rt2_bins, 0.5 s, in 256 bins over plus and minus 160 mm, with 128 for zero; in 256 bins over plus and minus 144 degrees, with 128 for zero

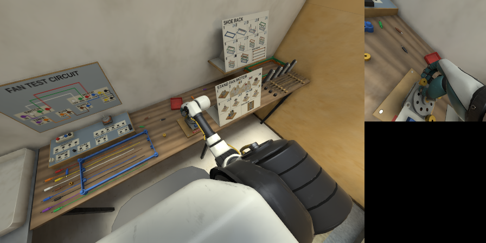R 488 -307 893, -1 1 -100, 99 15 -1, 23, tips 15 28 124, 24 66 125, 6 66 125, -10 40 63, -21 39 58. Base. Head -29 55. Camera 53 -37 1553, 50 -28 -82, -49 -87 0

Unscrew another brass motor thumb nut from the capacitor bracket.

0 128 127 128 128 128 128 193 128 128 128 128 128 128 129 128 128 128 129 130 128 128 128 128 128 128 128 128
